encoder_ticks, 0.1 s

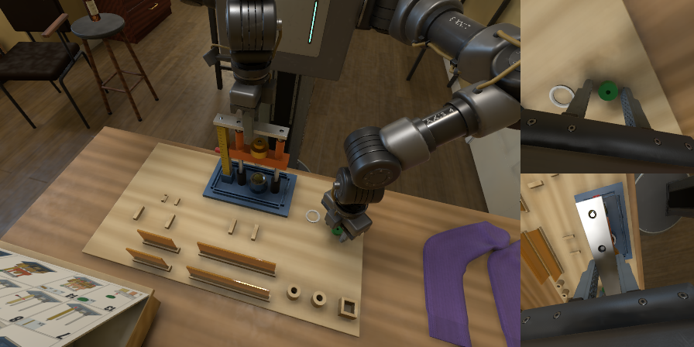R joints 123 0 -103 108 -68 27 110, 417 4 1047, 0 0 -100, -100 0 0, 27. L joints 100 28 -126 105 -61 3 -61, 488 252 823, -5 5 -100, 71 70 0, 44. Torso joints 704. Base. Camera 829 128 1442, -59 -14 -80, -26 96 2
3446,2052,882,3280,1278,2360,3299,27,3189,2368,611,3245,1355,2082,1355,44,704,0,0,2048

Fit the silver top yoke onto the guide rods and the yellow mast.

3438,2051,879,3286,1280,2350,3303,19,3189,2368,611,3245,1356,2081,1355,44,704,0,0,2048
